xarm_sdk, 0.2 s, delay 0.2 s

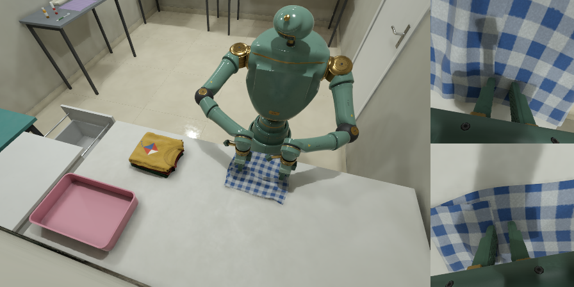R 552 -98 15, 8 1 -100, -100 -1 -8, 19. L 539 104 14, 5 1 -100, -100 0 -5, 23. Base. Camera 1157 0 964, -59 -22 -78, -31 95 -3
right.set_servo_cartesian([551.5, -97.8, 15.0, -175.6, 0.7, -89.4])
right.set_gripper_position(145)
left.set_servo_cartesian([538.8, 103.9, 14.3, -177.2, 0.3, -89.9])
left.set_gripper_position(177)
base.move(0.0, 0.0, 0.0)

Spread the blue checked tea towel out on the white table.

right.set_servo_cartesian([546.7, -98.0, 14.3, -173.4, 0.6, -89.5])
right.set_gripper_position(68)
left.set_servo_cartesian([535.0, 104.0, 12.7, -175.7, 0.6, -89.9])
left.set_gripper_position(69)
base.move(0.1, 0.0, 0.0)
